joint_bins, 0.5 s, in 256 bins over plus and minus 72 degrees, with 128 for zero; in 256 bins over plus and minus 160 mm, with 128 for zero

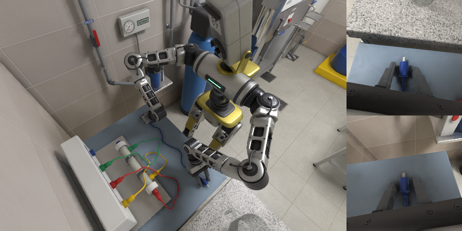R joints 89 32 -125 114 -113 100 172, 356 -262 19, 7 -66 -75, -99 -11 0, 39. L joints 87 30 -123 113 -114 101 172, 358 248 17, 9 66 -75, 99 -14 0, 39. Torso joints 453. Base. Camera 653 303 911, -40 -42 -82, -76 65 4

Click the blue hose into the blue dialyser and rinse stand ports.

128 128 128 128 128 128 128 0 128 128 128 127 128 128 128 0 128 128 128 128
